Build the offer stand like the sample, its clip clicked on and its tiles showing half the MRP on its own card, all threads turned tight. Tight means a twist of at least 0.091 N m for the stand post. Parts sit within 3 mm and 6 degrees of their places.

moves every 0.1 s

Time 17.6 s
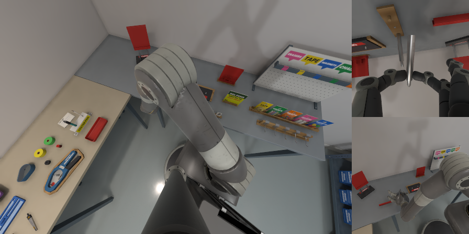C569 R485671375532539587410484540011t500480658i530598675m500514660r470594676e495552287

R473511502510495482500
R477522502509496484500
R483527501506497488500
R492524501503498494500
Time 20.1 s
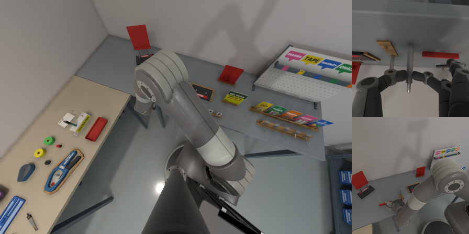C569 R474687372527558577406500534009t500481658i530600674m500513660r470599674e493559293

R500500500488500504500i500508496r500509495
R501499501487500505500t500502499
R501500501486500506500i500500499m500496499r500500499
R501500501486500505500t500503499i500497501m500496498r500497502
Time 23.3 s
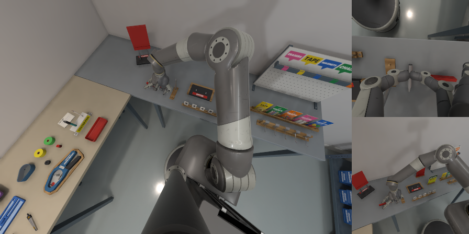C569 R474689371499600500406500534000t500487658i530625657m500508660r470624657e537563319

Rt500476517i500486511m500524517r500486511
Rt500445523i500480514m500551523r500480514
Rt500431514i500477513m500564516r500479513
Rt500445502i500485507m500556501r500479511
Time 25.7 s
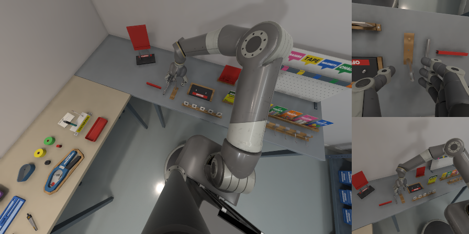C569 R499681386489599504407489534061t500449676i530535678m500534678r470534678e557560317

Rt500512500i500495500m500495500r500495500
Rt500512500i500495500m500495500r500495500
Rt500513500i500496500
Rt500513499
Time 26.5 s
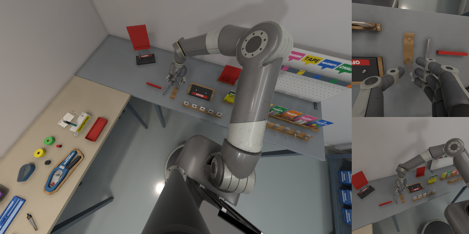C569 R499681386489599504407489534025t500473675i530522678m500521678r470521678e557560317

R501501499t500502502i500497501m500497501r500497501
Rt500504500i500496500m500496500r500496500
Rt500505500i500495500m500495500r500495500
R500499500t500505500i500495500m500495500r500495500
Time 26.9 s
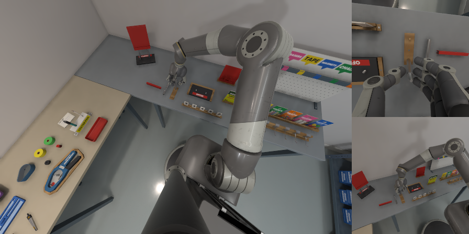C569 R499681385489599504407489534017t500477676i530517678m500517678r470517678e558560317

Rt500505500i500495500m500495500r500495500
Rt500505500i500495500m500495500r500495500
Rt500499500i500495500m500500499r500495500
Rt500499500i500495500m500500499r500495500
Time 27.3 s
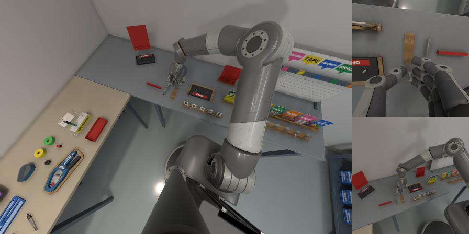C569 R499681385489599504407489534013t500479676i530512678m500515679r470511678e557559317

Rt500502499i500498500m500498499r500498500
Rt500509497i500498499m500494499r500498499
Rt500514495i500496498m500492498r500496498
hold
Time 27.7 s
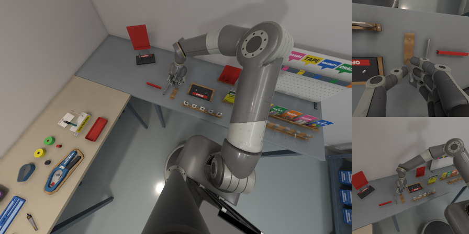C569 R499681385489599504407489534011t500481675i530508677m500516679r470508677e557559317

Rm500490496
Rt500509497i500498499m500489496r500498499
Rm500488496
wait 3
R500499500
R500492500
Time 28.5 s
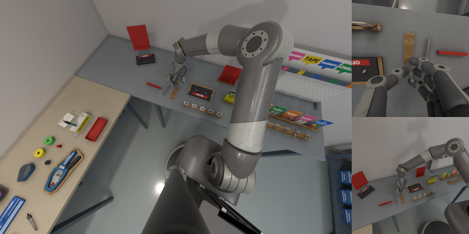C569 R499681385489599504407489534011t500483675i530505676m500517679r470505676e558559317

R501483500
R508479498500494499500
R518478496500487499500
R531483494499477499500e526495491
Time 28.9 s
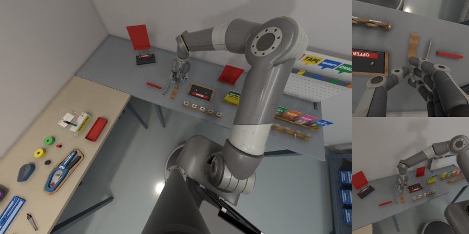C569 R503673385490599503404489525011t500483675i530505676m500517679r470505676e561555313

R543488493498469499500
R549493492498465500500
R550495491499463500500
R551497490498462500500e541509492
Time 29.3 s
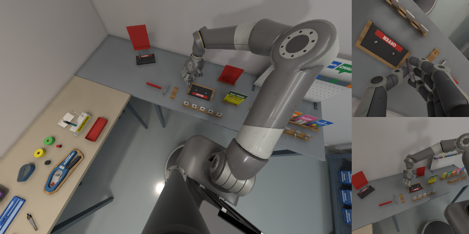C569 R526669381491600496406490466011t500483675i530505676m500517679r470505676e576555309

R551498491498461501500m500487495e551521494
R552499493498462502500e546521492
R550499492498464502500e535515490
R544502492498466502500e527513491
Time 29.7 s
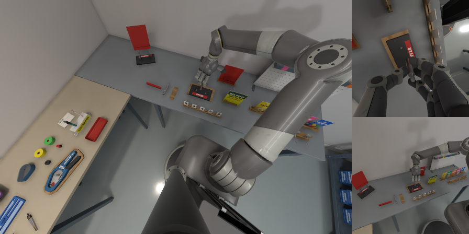C569 R546668377492599489435487425011t500483675i530505676m500517679r470505676e595562305

R540508493498469502500e521512494
R529513495498479502500
R512515498499491501500
R502512499
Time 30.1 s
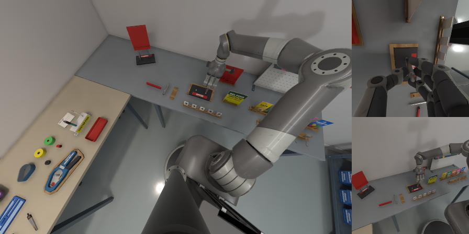C569 R558674375493599485462483409011t500483675i530505676m500517679r470505676e602567303

R499505500500499499500
hold
hold
hold
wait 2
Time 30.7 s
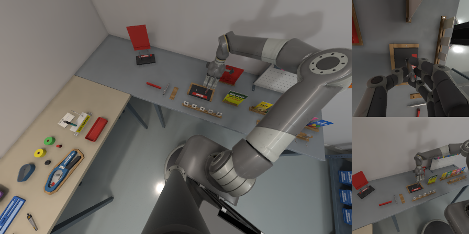C569 R558675375494599485463484409011t500483675i530505676m500517679r470505676e602567304

R500502500501500500500
R500503500
R500503500501500500500
R500503500
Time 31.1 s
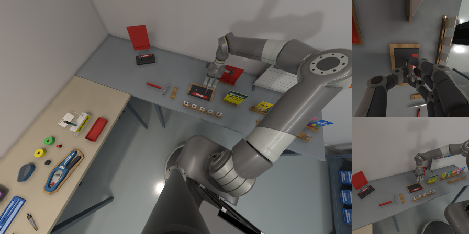C569 R558676376494599486463485408011t500483675i530505676m500517679r470505676e602568304

R500504499
R500505500t500508497m500486495
R500505500
R500504500
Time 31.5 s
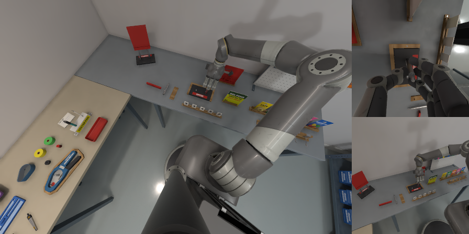C569 R558678375494599486463485408011t500483675i530505676m500517679r470505676e603569304

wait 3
R500502500
hold
hold
R499502500501500499500t500504499m500492498
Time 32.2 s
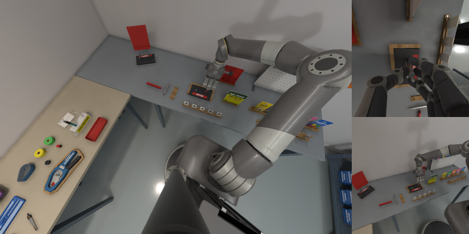C569 R558678375494599486463485408011t500483675i530505676m500517679r470505676e603569305

R499502500503500498500t500499500m500499500
R499501499505500498500t500498500i500502500m500501500r500502500
R499501498507500497500t500497500i500503500m500502500r500503500
R499499498508500496500t500496500i500505500m500504499r500505500
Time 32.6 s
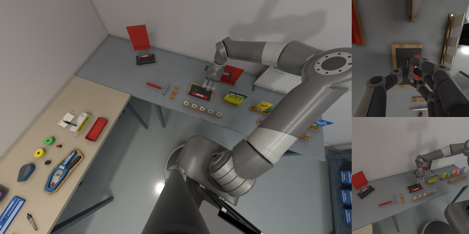C569 R558678375498600493462493408015t500481675i530506676m500519679r470506676e602566302

R499498498507500497500t500493500i500512501m500506499r500512501
R500499499504500498500i500512502m500503499r500512502
Rt500498501i500510502r500510502
R500500500i500506501m500499499r500506501
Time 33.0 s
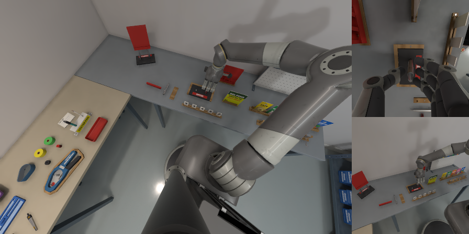C569 R558678375501600500462500407024t500475676i530519678m500523678r470519678e602562300

Rt500501500m500499500
Rt500504500i500497501m500496500r500497501
R500500500500501501500t500506499i500496500m500495500
R500500500500502500500t500505500i500495500m500495500r500495500
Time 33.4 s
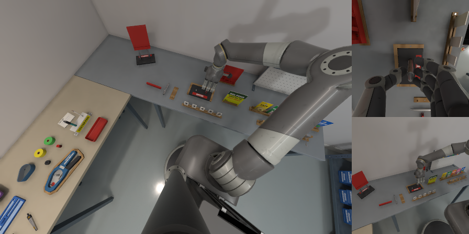C569 R558678375500600500461500408016t500479676i530518678m500519678r470518679e602562300

R500500500500503500500t500505500i500496500m500495500r500496500
R499500500500505500500t500503499i500498499m500499499r500498499
R500500500500512500500t500506497i500497498m500497498r500497498
R500500499500520500500t500510496i500496498m500495498r500495498
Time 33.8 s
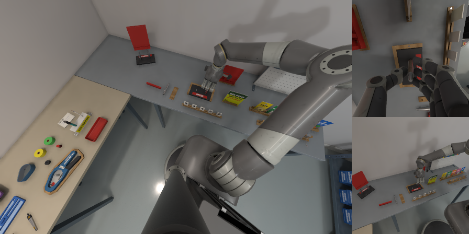C569 R558678375500600500452500412013t500482675i530514677m500518678r470514677e601562300

R500500499500534500500t500509496e481483500
R499500498500547500500i500497499m500494498e461470501
R499499499500552500500t500509497i500498500m500493498r500498500e457471501
R499499499500552500500
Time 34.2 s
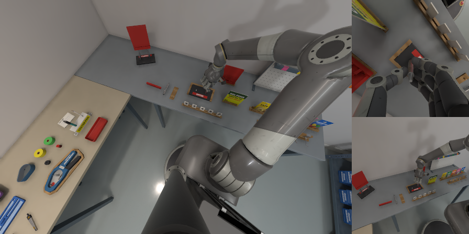C569 R558678375500600500405500468011t500483675i530511676m500517678r470510676e589552300

R499499499501552500500i500499500
R499499499501552500500i500499500m500493498r500499500
R499499500500552500500i500499500m500492498
R499500500500551500500
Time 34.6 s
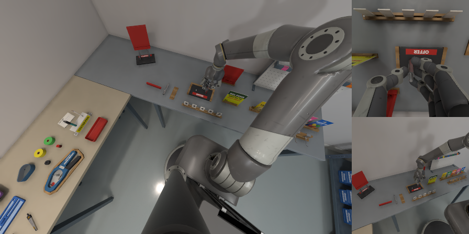C569 R558678375500600500407500537011t500483675i530510676m500518678r470509676e581548300

R499500500500552500500i500499500r500499500
R499499500500553500500
R499500501500554500500
R499500501500554500500t500508497
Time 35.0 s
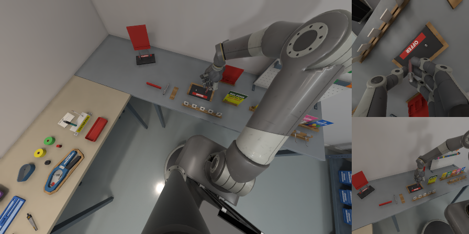C569 R558678375500600500473500596011t500483675i530509676m500518678r470508676e573546301

R499499501501554500500t500507497i500501500m500493498r500501500
R499500501501554500500t500507498
R500500501500554500500t500506498i500501501
R500500501500553500500e486498502
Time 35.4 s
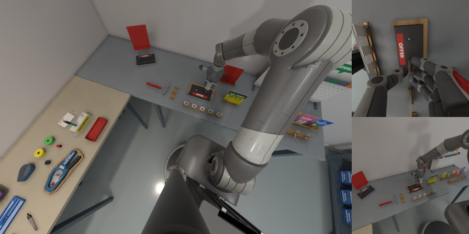C569 R558678375500600500554500584011t500483676i530510677m500517678r470509676e566544301

R500500501500553499500m500494498r500501500
R501500500500554500500t500506498i500501500
R500500500500554500500t500505498
R501500500500554500500
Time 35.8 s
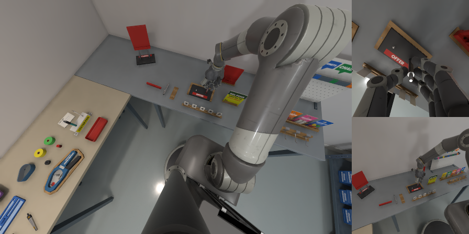C569 R558678375500600500599500517012t500483676i530511677m500518678r470510676e559543301

R501500500500554500500
R501500500500554499500t500506498
R501500500500554499500t500507497i500499500
R501500500500553500500m500493498
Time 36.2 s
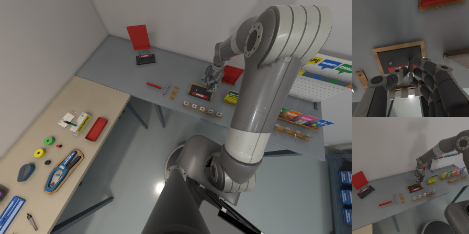C569 R558678375500600500579500438012t500483676i530511677m500517678r470510676e550543302

R501500499501549500500r500499500e487501501
R500500499500543499500
R500500499500529500500
R500500499500511500500m500494498
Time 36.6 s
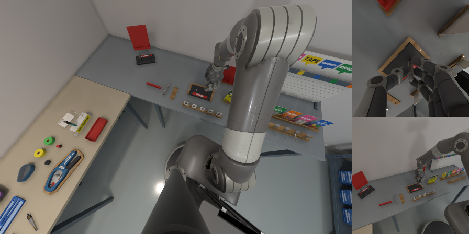C569 R558678375500600500535500406011t500483675i530510677m500517678r470509676e545543302

Rt500507498
Rr500501500
Rt500506498
Rt500503499m500497499r500501500
R501500499500498500500t500499500m500501500r500499500
